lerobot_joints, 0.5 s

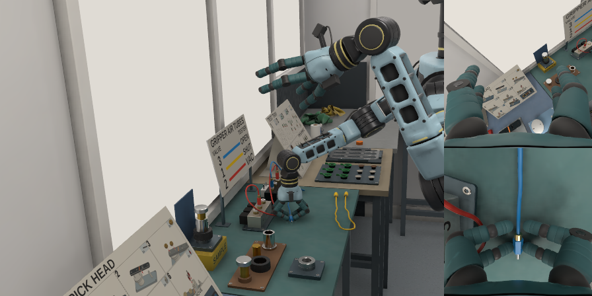R joints 48 15 -68 53 52 -73 -163, 527 -136 -7, 0 0 -100, -95 -31 0, 11, tips 19 -13 109, 19 14 109, -19 14 109, -19 -14 109. L joints -7 63 68 122 -87 92 -117, 394 439 559, 85 -21 -48, -43 -80 -41, 112, tips 19 66 131, 19 -66 131, -19 -66 131, -19 66 131. Torso joints 804. Base. Camera 147 1458 737, 35 -90 -27, -94 -34 -7
{"right_j1.pos": 48.2, "right_j2.pos": 15.4, "right_j3.pos": -67.7, "right_j4.pos": 52.9, "right_j5.pos": 52.4, "right_j6.pos": -72.9, "right_j7.pos": -163.1, "right_grip.pos": 10, "right_thumb_x.pos": 18.6, "right_thumb_y.pos": -13.3, "right_thumb_z.pos": 108.7, "right_index_x.pos": 18.6, "right_index_y.pos": 14.0, "right_index_z.pos": 108.7, "right_middle_x.pos": -18.6, "right_middle_y.pos": 13.7, "right_middle_z.pos": 108.9, "right_ring_x.pos": -18.6, "right_ring_y.pos": -14.1, "right_ring_z.pos": 109.2, "left_j1.pos": -6.7, "left_j2.pos": 63.2, "left_j3.pos": 68.1, "left_j4.pos": 121.9, "left_j5.pos": -87.0, "left_j6.pos": 92.4, "left_j7.pos": -117.2, "left_grip.pos": 100, "left_thumb_x.pos": 18.6, "left_thumb_y.pos": 66.1, "left_thumb_z.pos": 131.0, "left_index_x.pos": 18.6, "left_index_y.pos": -66.1, "left_index_z.pos": 131.0, "left_middle_x.pos": -18.6, "left_middle_y.pos": -66.1, "left_middle_z.pos": 131.0, "left_ring_x.pos": -18.6, "left_ring_y.pos": 66.2, "left_ring_z.pos": 131.0, "t1.pos": 803.7, "forward.pos": 0.0, "left.pos": 0.0, "turn_left.pos": 0.0}

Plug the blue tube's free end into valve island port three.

{"right_j1.pos": 48.2, "right_j2.pos": 15.4, "right_j3.pos": -67.7, "right_j4.pos": 52.8, "right_j5.pos": 52.4, "right_j6.pos": -72.9, "right_j7.pos": -163.1, "right_grip.pos": 0, "right_thumb_x.pos": 18.6, "right_thumb_y.pos": -4.2, "right_thumb_z.pos": 108.9, "right_index_x.pos": 18.6, "right_index_y.pos": 5.2, "right_index_z.pos": 108.9, "right_middle_x.pos": -18.6, "right_middle_y.pos": 14.7, "right_middle_z.pos": 108.9, "right_ring_x.pos": -18.6, "right_ring_y.pos": -14.5, "right_ring_z.pos": 109.6, "left_j1.pos": -6.7, "left_j2.pos": 63.2, "left_j3.pos": 68.1, "left_j4.pos": 121.9, "left_j5.pos": -87.0, "left_j6.pos": 92.4, "left_j7.pos": -117.2, "left_grip.pos": 100, "left_thumb_x.pos": 18.6, "left_thumb_y.pos": 66.1, "left_thumb_z.pos": 131.0, "left_index_x.pos": 18.6, "left_index_y.pos": -66.2, "left_index_z.pos": 131.0, "left_middle_x.pos": -18.6, "left_middle_y.pos": -66.2, "left_middle_z.pos": 131.0, "left_ring_x.pos": -18.6, "left_ring_y.pos": 66.2, "left_ring_z.pos": 131.0, "t1.pos": 803.7, "forward.pos": -0.1, "left.pos": -0.1, "turn_left.pos": 0.0}
